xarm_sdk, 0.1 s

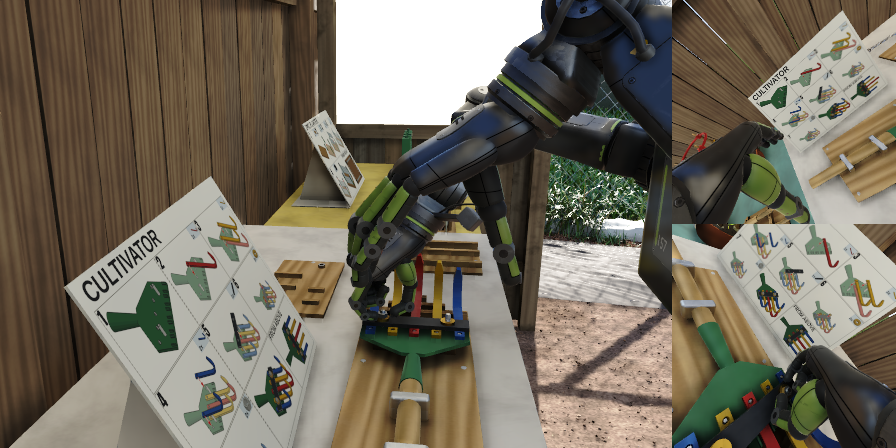R 475 -32 52, 0 1 -100, 87 49 0, 9, tips 17 30 106, 18 64 108, 7 43 74, -10 40 66, -22 40 59. L 403 329 272, 0 0 -100, -100 0 0, 96, tips 15 12 123, 21 -106 124, 4 -106 125, -13 -107 122, -28 -104 102. Base. Camera 406 814 451, 16 -95 -28, -99 -16 -1
right.set_servo_cartesian([475.5, -32.1, 52.5, -179.9, -0.4, 119.5])
right.set_gripper_position(76)
right.move_thumb(17.4, 30.1, 106.3)
right.move_index(17.8, 63.8, 107.6)
right.move_middle(6.7, 43.4, 74.3)
right.move_ring(-10.3, 40.3, 66.0)
right.move_little(-21.5, 39.7, 58.7)
left.set_servo_cartesian([402.7, 329.0, 272.1, 179.8, 0.0, -89.9])
left.set_gripper_position(850)
left.move_thumb(15.1, 12.0, 123.1)
left.move_index(21.1, -105.7, 124.2)
left.move_middle(4.0, -106.2, 125.3)
left.move_ring(-12.5, -106.9, 121.5)
left.move_little(-28.1, -104.4, 102.2)
base.move(0.0, 0.0, 0.0)

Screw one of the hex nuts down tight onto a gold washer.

right.set_servo_cartesian([477.9, -36.2, 52.4, -179.9, -0.4, 126.9])
right.set_gripper_position(67)
right.move_thumb(17.3, 30.9, 106.4)
right.move_index(17.8, 63.1, 107.6)
right.move_middle(6.7, 43.5, 74.5)
right.move_ring(-10.3, 40.4, 65.8)
right.move_little(-20.9, 39.7, 59.0)
left.set_servo_cartesian([402.8, 328.9, 272.1, 179.8, 0.0, -89.9])
base.move(0.0, 0.1, 0.0)
